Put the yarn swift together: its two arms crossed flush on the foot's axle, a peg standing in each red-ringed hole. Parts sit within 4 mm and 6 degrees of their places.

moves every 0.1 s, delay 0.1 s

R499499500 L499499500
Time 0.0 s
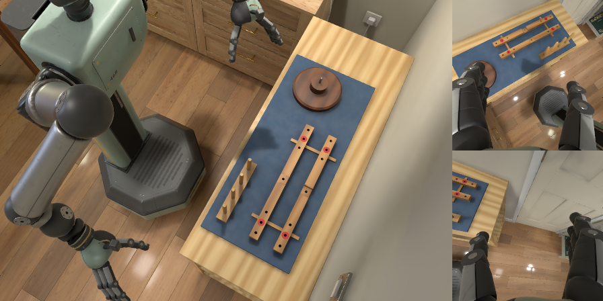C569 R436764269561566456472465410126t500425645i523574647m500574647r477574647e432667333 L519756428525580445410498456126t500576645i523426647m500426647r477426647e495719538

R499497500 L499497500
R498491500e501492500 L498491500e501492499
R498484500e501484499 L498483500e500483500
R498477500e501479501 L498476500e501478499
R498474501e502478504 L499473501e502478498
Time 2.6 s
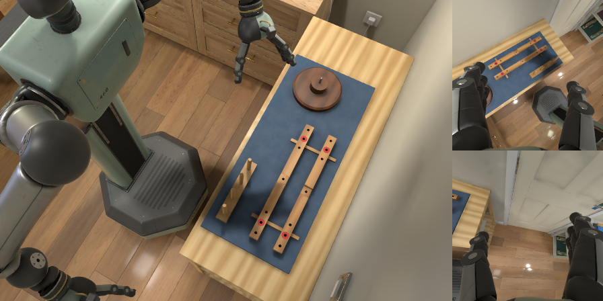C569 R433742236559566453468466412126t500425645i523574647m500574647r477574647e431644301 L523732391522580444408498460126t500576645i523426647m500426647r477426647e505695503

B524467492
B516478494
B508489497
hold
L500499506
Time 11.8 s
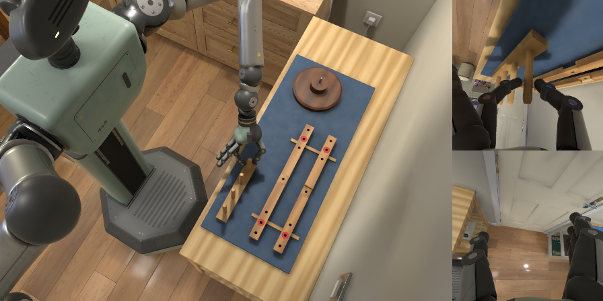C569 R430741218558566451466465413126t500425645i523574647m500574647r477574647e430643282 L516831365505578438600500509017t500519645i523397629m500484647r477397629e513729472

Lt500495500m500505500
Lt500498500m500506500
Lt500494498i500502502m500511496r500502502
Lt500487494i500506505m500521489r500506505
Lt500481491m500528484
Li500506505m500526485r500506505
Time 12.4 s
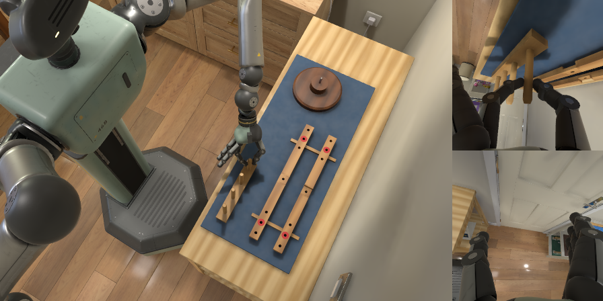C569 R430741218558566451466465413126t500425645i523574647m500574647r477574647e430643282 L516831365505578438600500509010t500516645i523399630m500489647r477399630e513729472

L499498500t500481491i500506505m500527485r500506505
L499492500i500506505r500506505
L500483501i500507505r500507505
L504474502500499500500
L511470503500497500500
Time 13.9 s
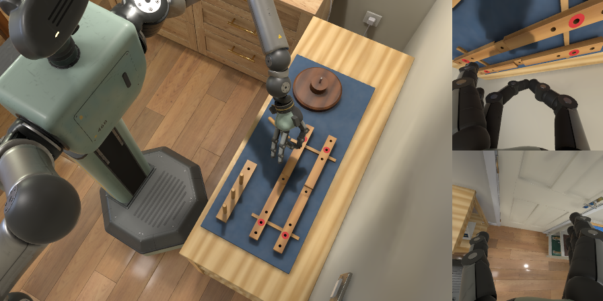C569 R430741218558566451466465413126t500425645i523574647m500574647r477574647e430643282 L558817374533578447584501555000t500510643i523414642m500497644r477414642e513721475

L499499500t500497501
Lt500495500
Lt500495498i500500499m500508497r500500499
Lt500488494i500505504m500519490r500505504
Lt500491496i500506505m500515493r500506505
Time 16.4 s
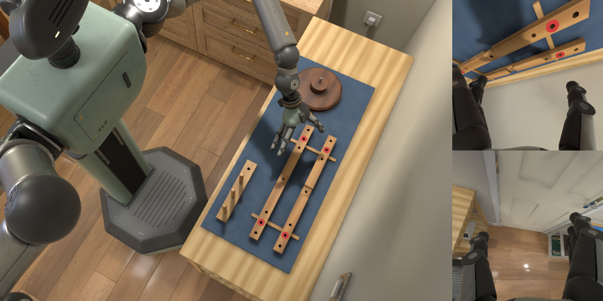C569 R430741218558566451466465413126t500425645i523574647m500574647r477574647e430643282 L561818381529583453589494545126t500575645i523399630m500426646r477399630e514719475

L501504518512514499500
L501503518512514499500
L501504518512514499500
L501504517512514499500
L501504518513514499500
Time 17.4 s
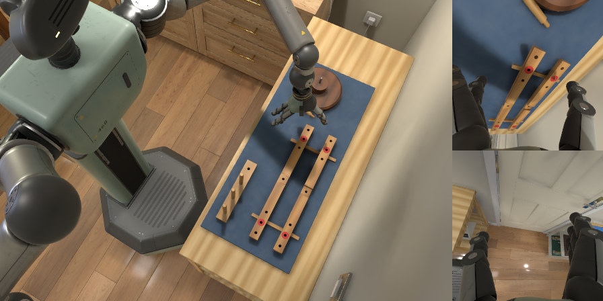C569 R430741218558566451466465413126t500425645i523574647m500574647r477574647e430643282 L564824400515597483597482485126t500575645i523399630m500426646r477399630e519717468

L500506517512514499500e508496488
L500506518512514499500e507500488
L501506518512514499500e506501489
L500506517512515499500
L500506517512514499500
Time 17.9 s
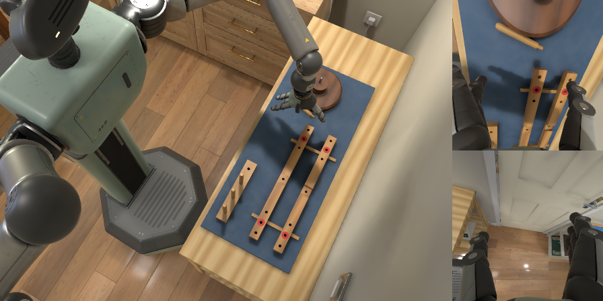C569 R430741218558566451466465413126t500425645i523574647m500574647r477574647e430643282 L565828410515599502589487456126t500575645i523399630m500426646r477399630e522716463

L500507517512514499500
L500506515511513499500
L500505513509511499500
L500504510507508499500
L499502507505505499500
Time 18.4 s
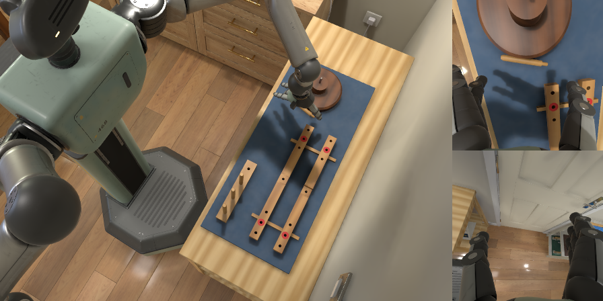C569 R430741218558566451466465413126t500425645i523574647m500574647r477574647e430643282 L566831419520596518575497433126t500575645i523399630m500426646r477399630e524717459

L499501504503503499500
L499500502502502500500
hold
hold
L499500500
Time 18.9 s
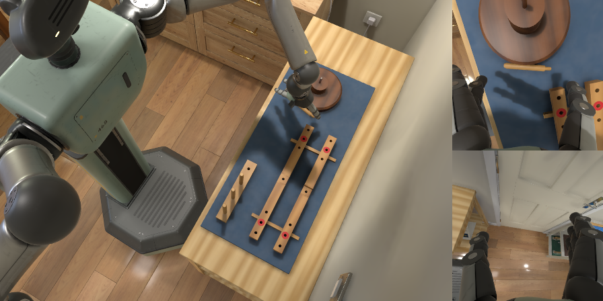C569 R430741218558566451466465413126t500425645i523574647m500574647r477574647e430643282 L566832421522595522570500429126t500575645i523399630m500426646r477399630e524717457

L500506502
L502513504
L503519505
L504521505499500499500
L504519505
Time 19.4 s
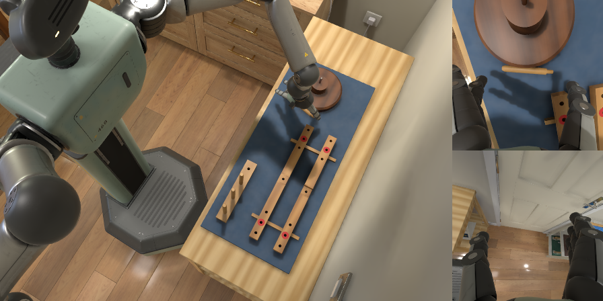C569 R430741218558566451466465413126t500425645i523574647m500574647r477574647e430643282 L567838423522595522570500429126t500575645i523399630m500426646r477399630e525720456

L503514504
L502511503
L500508502
L500506502
L500505501
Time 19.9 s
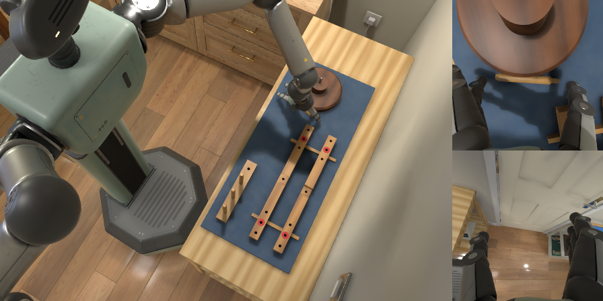C569 R430741218558566451466465413126t500425645i523574647m500574647r477574647e430643282 L569846425522595521570499429126t500575645i523399630m500426646r477399630e525724454

L501504501
L500503501
L499502501
hold
hold
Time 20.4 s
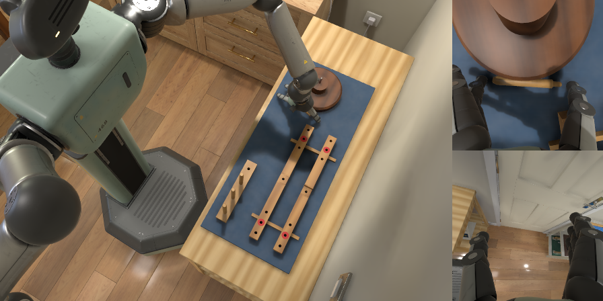C569 R430741218558566451466465413126t500425645i523574647m500574647r477574647e430643282 L570849425522595521570499429126t500575645i523399630m500426646r477399630e525725453

hold
Lt500496500m500504500
Lt500492500m500508500
Lt500490500m500510500
Lt500489500m500510500
Lt500496501m500503501
Lt500497501i500501500m500508502r500501500
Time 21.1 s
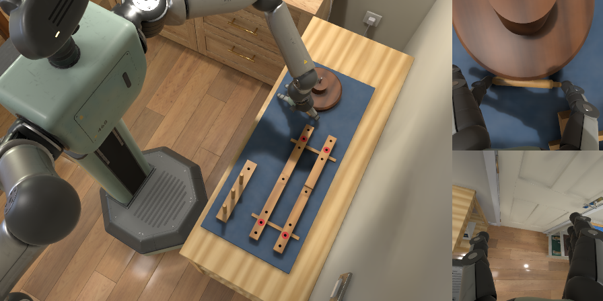C569 R430741218558566451466465413126t500425645i523574647m500574647r477574647e430643282 L570849425522595521570499429111t500565645i523399630m500436646r477399630e525725453

Lt500494502i500504503m500515503r500504503
Lt500492502i500507505m500517503r500507505
Lt500490502i500506504m500517502r500506504
Li500504503r500504503
hold
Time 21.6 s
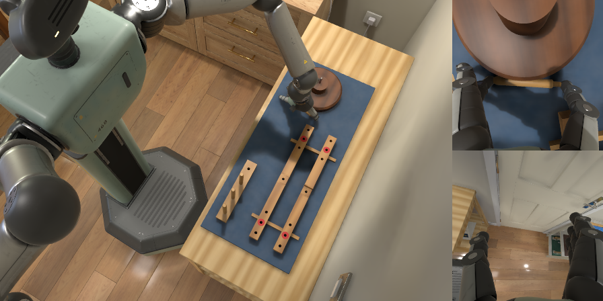C569 R430741218558566451466465413126t500425645i523574647m500574647r477574647e430643282 L570848425522595522570500429109t500565646i523410640m500438647r477410640e525725453

Li500499500r500499500
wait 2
Li500502501r500502501
hold
Li500504502r500504502
hold
Li500504502r500504502
L499497499i500504502r500504502
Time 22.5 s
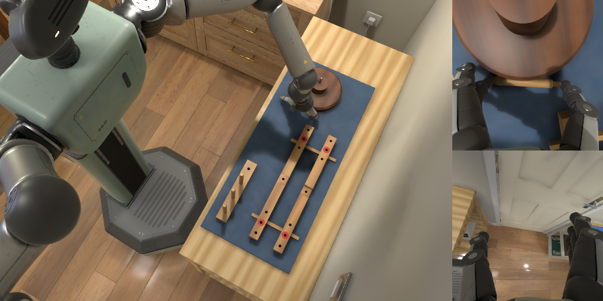C569 R430741218558566451466465413126t500425645i523574647m500574647r477574647e430643282 L570848425522595521570500429109t500565646i523415642m500438647r477414642e525725453

L497493496
L496490495500498500500i500503501r500504502
L496491496499496500500
L495493496497492500500i500503501r500503501
L494495496496488500500
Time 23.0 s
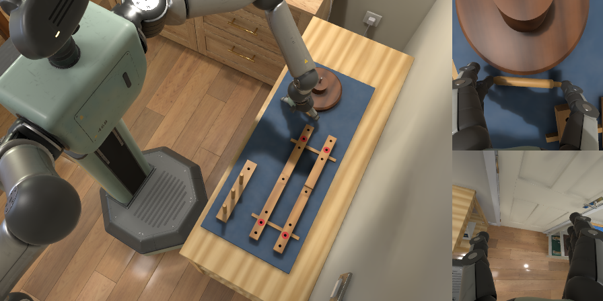C569 R430741218558566451466465413126t500425645i523574647m500574647r477574647e430643282 L569845423522595521572499431109t500565646i523420644m500438647r477419644e525724453

L494495496495485500500
L493495495494483500500r500501501
L492495495493482500500
L492495495493481500500e499498504
L493495495494482500500
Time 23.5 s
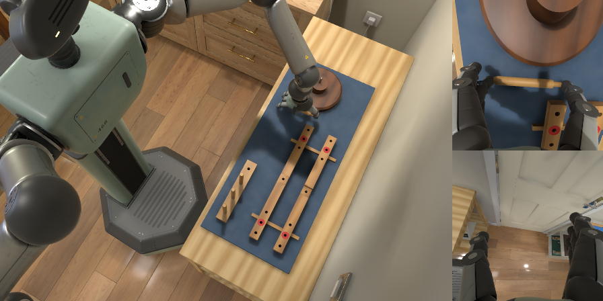C569 R430741218558566451466465413126t500425645i523574647m500574647r477574647e430643282 L566843421516597517589493454109t500565646i523421645m500438647r477421645e524724456

L493495494494482500500
L492496495494482500500
L492497495494482500500
L492498494494482500500
L492499495493482500500
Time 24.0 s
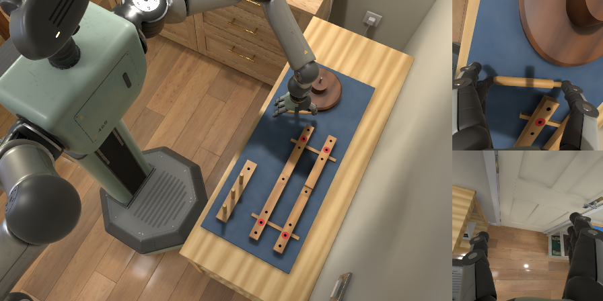C569 R430741218558566451466465413126t500425645i523574647m500574647r477574647e430643282 L562842418511599510599490488109t500565646i523422645m500438647r477422646e522724460

L492499494493482499500
L492499494494482499500
L492500494494481500500
L492501493493482500500
L492502494493482500500
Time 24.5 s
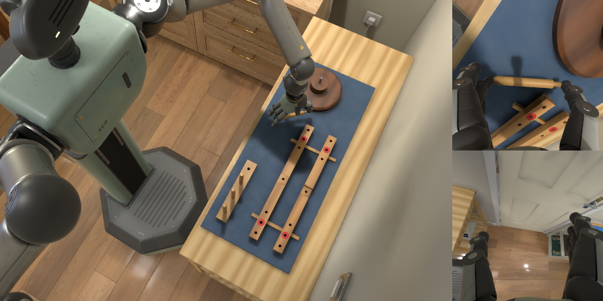C569 R430741218558566451466465413126t500425645i523574647m500574647r477574647e430643282 L558842415510600502597490524109t500565646i523422645m500438647r477422646e520725464

L492502495494482500500
L492502494494482500500
L492502494494482500500
L492502494494484500500
L493502495494486500500
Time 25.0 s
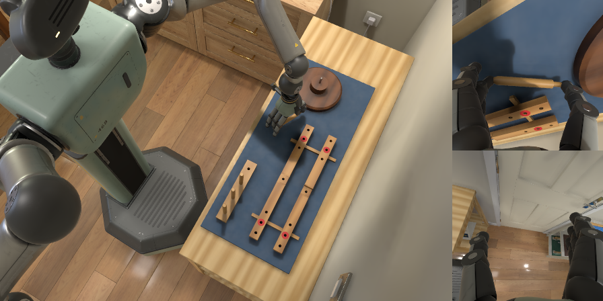C569 R430741218558566451466465413126t500425645i523574647m500574647r477574647e430643282 L554843411510599493583495556109t500565646i523422645m500438647r477422646e517726468

L495501497495488499500
L496501498497491499500e500498501
L497503499498495500500e502500497
L498504498499498500500
L498506499
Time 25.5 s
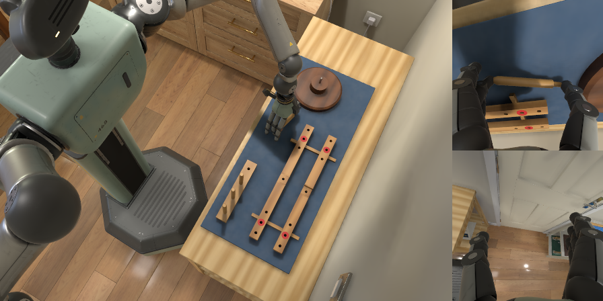C569 R430741218558566451466465413126t500425645i523574647m500574647r477574647e430643282 L552845409512598488570500571109t500565646i523422645m500438647r477422646e515726470

L499506499
L498505500
hold
hold
hold
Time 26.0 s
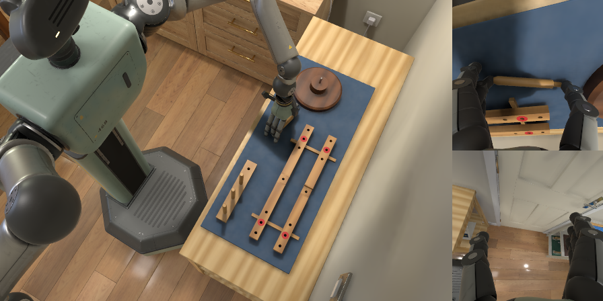C569 R430741218558566451466465413126t500425645i523574647m500574647r477574647e430643282 L551848409512598488570500572109t500565646i523422645m500438647r477422646e516728469

L500499500t500495501m500508501
L500500500t500501500m500500501
Lm500499500
L499498500t500501500
L499493500t500501500m500499500
L499487500
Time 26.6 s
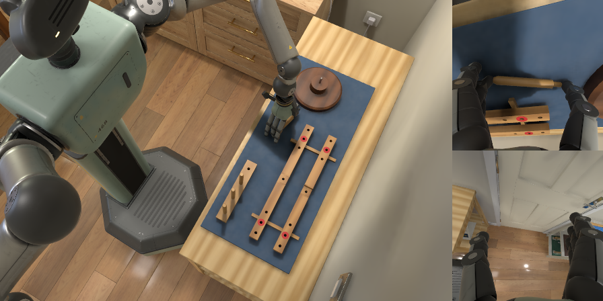C569 R430741218558566451466465413126t500425645i523574647m500574647r477574647e430643282 L552848409512598488570500572113t500567645i523422645m500437647r477422646e516728469

L498482500t500505501i500498499m500495500r500498499
L498480500t500506500i500488494m500493500r500487493
L499481501t500504500i500486492r500483489
L500484500i500486492r500484489
L499491500i500487491m500499500r500487490
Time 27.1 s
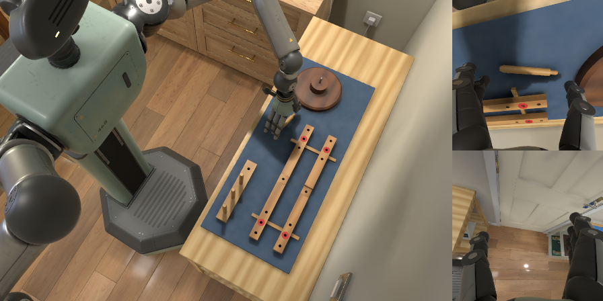C569 R430741218558566451466465413126t500425645i523574647m500574647r477574647e430643282 L552839409513598488570500572126t500573646i523412640m500429647r477412640e515724472

Lt500501499i500490492r500491493
hold
Li500496497r500497498
Lt500499500
L499499500501502500500t500495500m500504499r500499499
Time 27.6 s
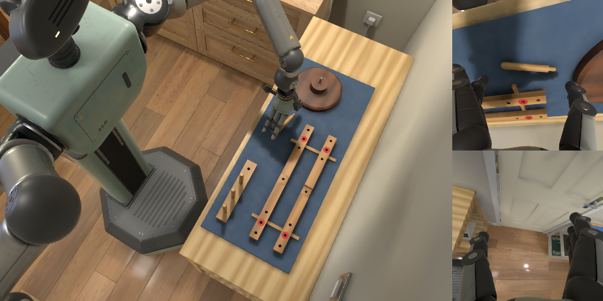C569 R430741218558566451466465413126t500425645i523574647m500574647r477574647e430643282 L552837409512598488570500572126t500573645i523401633m500428647r477398630e514723473

L499498500501506500500t500492500m500508499
L499498499502510500500t500490500m500510500
L499498499502513500500t500490500m500510500
L498498499503516500500t500492500m500510500
L498498500503517500500t500493500m500511500
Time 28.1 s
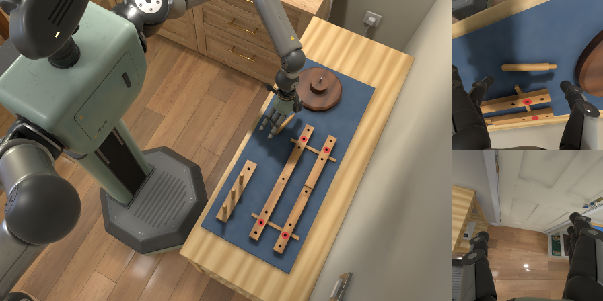C569 R430741218558566451466465413126t500425645i523574647m500574647r477574647e430643282 L552837409511599488579499561107t500563645i523398629m500439647r477398629e515723472

L499498499503518500500t500494500m500511500
L499498498503518500500t500494500m500512499
L498498498503518500500t500493499m500512494
L498498499503518500500t500492500m500512490
L498498500503518500500t500492500m500511487
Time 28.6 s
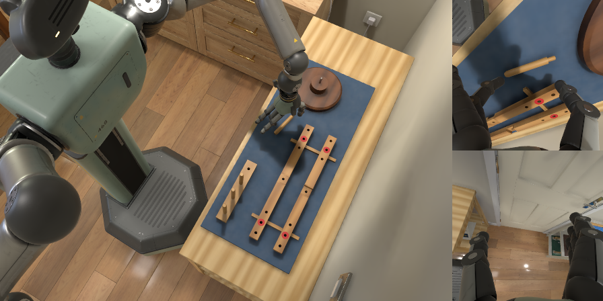C569 R430741218558566451466465413126t500425645i523574647m500574647r477574647e430643282 L551836408507599491595496532080t500554645i523397629m500457645r477397629e517723469

L499498499503518500500t500491496m500510489
L499498499503518500500t500491493m500509493e507498490
L498498499503518500500t500491490m500510497
L498498498503517500500t500491488m500506499
L498499499503518500500t500490489m500505500
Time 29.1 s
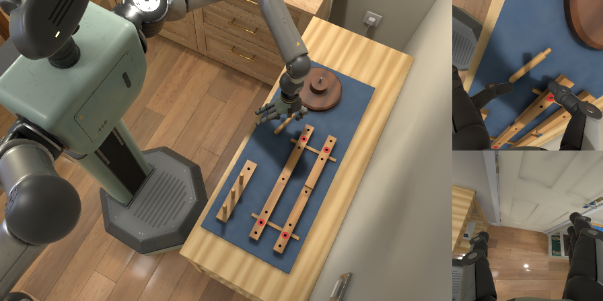C569 R430741218558566451466465413126t500425645i523574647m500574647r477574647e430643282 L551836408505600495600495498050t500541640i523397629m500473631r477397629e519722466

L499499499503518500500t500491493
L498498499504518500500t500492497
L498498499503518499500t500493500
L498499499503518500500t500494501
L498499499503518500500t500496500i500501501m500502499r500501501
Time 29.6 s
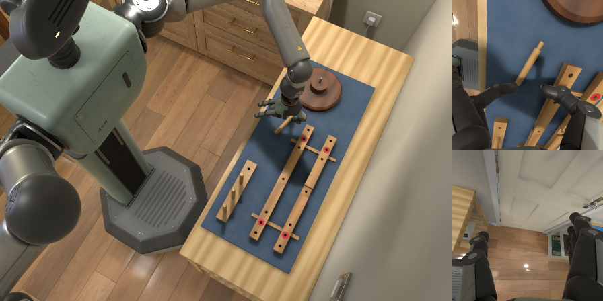C569 R430741218558566451466465413126t500425645i523574647m500574647r477574647e430643282 L551836407504600500593496464032t500528628i523397629m500478631r477397629e521722463

L499498498503517500500t500494498i500504503m500507497r500504504
L499499499503516500500t500499500i500500499m500500501r500499500
L498499499503515500500t500499499i500500499m500503499r500501500
L498499500502512500500t500501501i500497498m500497502r500499499
L499499499501509500500i500499500r500498498e504498493
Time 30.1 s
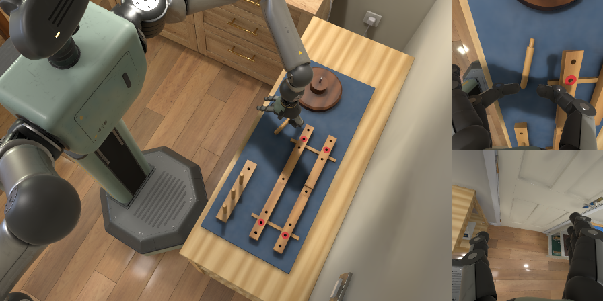C569 R430741218558566451466465413126t500425645i523574647m500574647r477574647e430643282 L550836407504600504577499437024t500523628i523399630m500481630r477399630e523721460

L499499500501505500500i500499500m500497501
L499499500501503499500
hold
hold
L498508501r500497497
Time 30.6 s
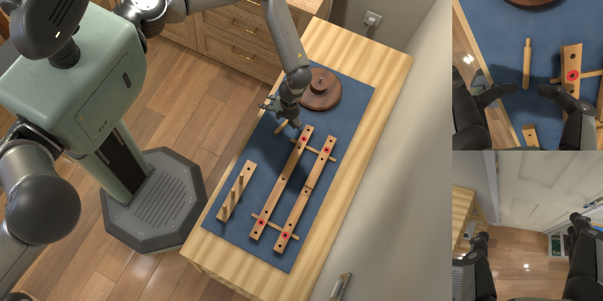C569 R430741218558566451466465413126t500425645i523574647m500574647r477574647e430643282 L550836407505600505571500429027t500523629i523397629m500479631r477400631e523721459

L497517501499499501500
L497522501
L498522501
L498518501
L499512500
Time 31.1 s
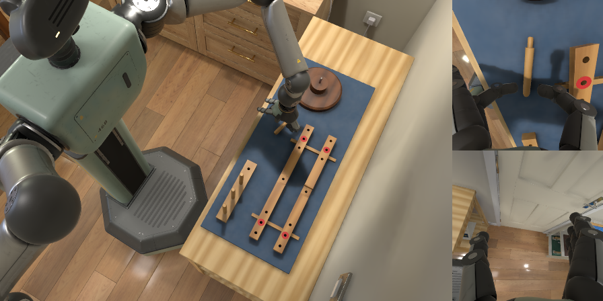C569 R430741218558566451466465413126t500425645i523574647m500574647r477574647e430643282 L549845407504600505571500430027t500524629i523397629m500478631r477400631e523725456

L499506500
hold
hold
hold
L499501500
L499503500
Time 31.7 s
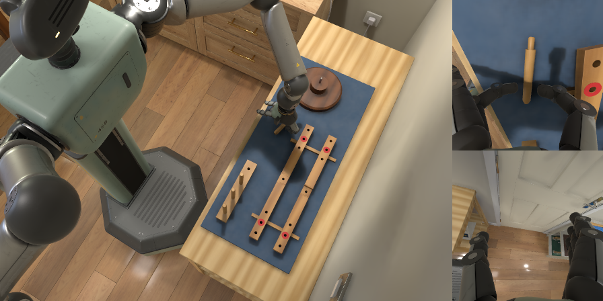C569 R430741218558566451466465413126t500425645i523574647m500574647r477574647e430643282 L550848407504600505571500430028t500524629i523397629m500478631r477400631e523727455

L499503501
L499503501
L499503500
L499503500
L499503500
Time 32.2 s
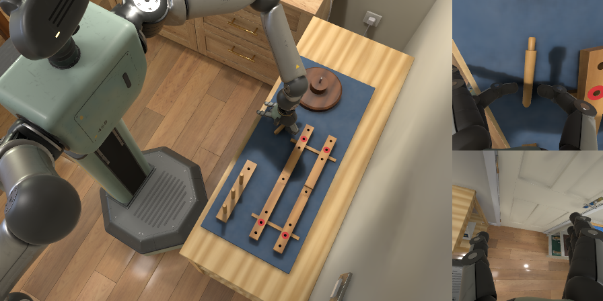C569 R430741218558566451466465413126t500425645i523574647m500574647r477574647e430643282 L550850407504600505571500430028t500524629i523397629m500478631r477400631e523728454

L499504500
L499503500
L499503500
L499503500
L499503501
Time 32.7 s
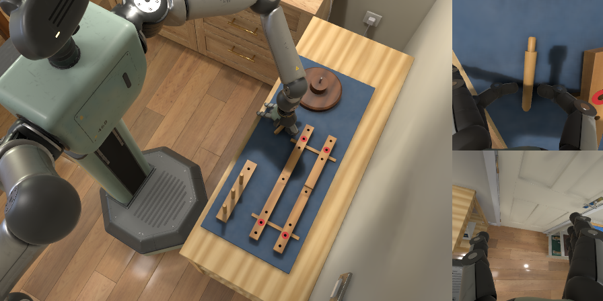C569 R430741218558566451466465413126t500425645i523574647m500574647r477574647e430643282 L550853407504600505571500430028t500524629i523397629m500478631r477400631e523729453

L499502501
L499502501
hold
hold
Lt500497501m500503501r500498498
Lt500496501m500504501
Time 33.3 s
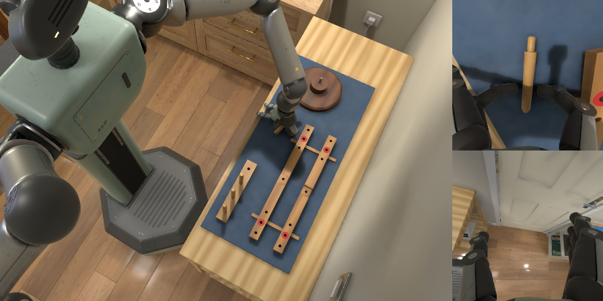C569 R430741218558566451466465413126t500425645i523574647m500574647r477574647e430643282 L550853407504600504571500430027t500523628i523397629m500478630r477400631e523730453

Lm500504501
Lt500497501m500504501
Lt500497500m500504500
Lm500504500
Lt500497500m500504500
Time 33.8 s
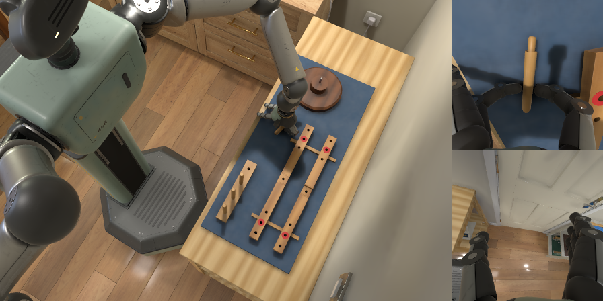C569 R430741218558566451466465413126t500425645i523574647m500574647r477574647e430643282 L550853407505600504571500430017t500519628i523397629m500484630r477401632e523730453

Lt500497501m500504501
Lt500497501m500504501
Lt500501500m500500501
Lt500500499i500501501m500502498r500498498
Lt500498498i500504503m500505497r500501500
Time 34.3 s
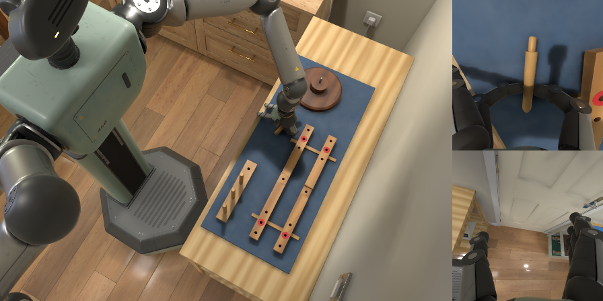C569 R430741218558566451466465413126t500425645i523574647m500574647r477574647e430643282 L550853407505600504571500430012t500517628i523398629m500487630r477401632e523729453

Lt500496499i500507506m500507497r500504503
Lt500497499i500506505r500506504
Lt500496499i500506505r500505503
Lt500495499i500506505r500504503
Li500507505m500507497
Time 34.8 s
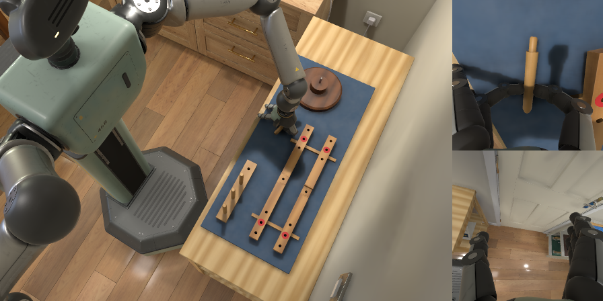C569 R430741218558566451466465413126t500425645i523574647m500574647r477574647e430643282 L549853407504600505571501430010t500517628i523402634m500489629r477407637e523730453

Li500508506r500503502
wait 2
L501498500
L501494499
L501492499
L500491500
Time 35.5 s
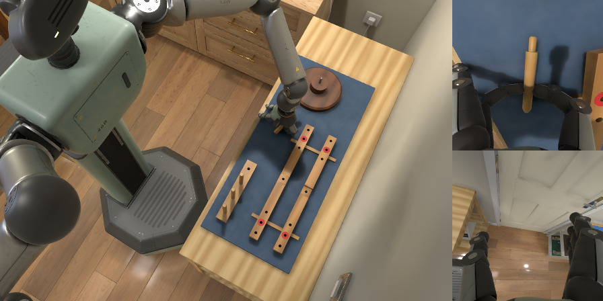C569 R430741218558566451466465413126t500425645i523574647m500574647r477574647e430643282 L549852408504600506571501430010t500516628i523407637m500488630r477410639e524729453

L500489500
L499487500
L499484500
L498483500
L499484500
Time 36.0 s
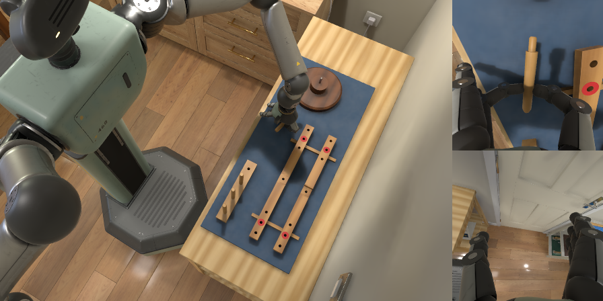C569 R430741218558566451466465413126t500425645i523574647m500574647r477574647e430643282 L550846407504600505571500430010t500516628i523410640m500488630r477414642e523726456

L499487500
hold
L499498500
hold
L499499500
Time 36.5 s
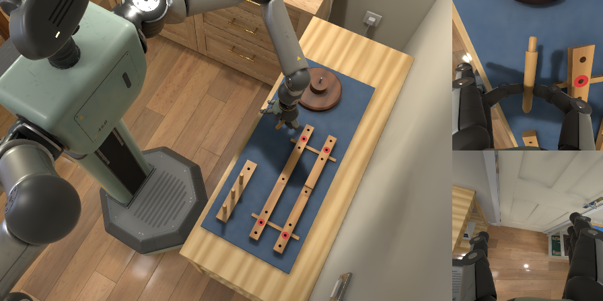C569 R430741218558566451466465413126t500425645i523574647m500574647r477574647e430643282 L550841407504600505571500430010t500516628i523410640m500488630r477414642e523724458

L499497500
L499491500
L499482500e501490502
L502473499499499500500
L505468498498497500500
L507476497494494501500
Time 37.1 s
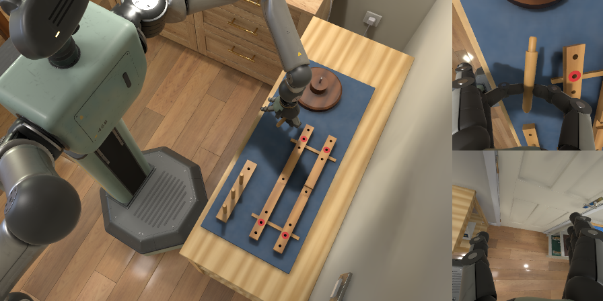C569 R430741218558566451466465413126t500425645i523574647m500574647r477574647e430643282 L550834407504600504572500430010t500516628i523410640m500488630r477414642e523720460

L509488497489490501500
L512495496487488501500
L514496495486488502500
L515496494486488502500
L515496494486488501500
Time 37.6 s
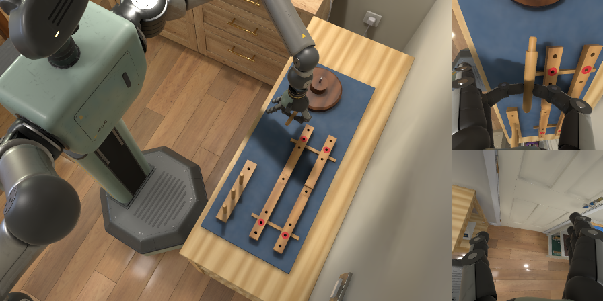C569 R430741218558566451466465413126t500425645i523574647m500574647r477574647e430643282 L556827404503599486583490445010t500516628i523410640m500488630r477414642e519717468

L514496494486488501500
L514496494486488501500
L514496494486488501500
L514496494486488501500
L514496494486488501500
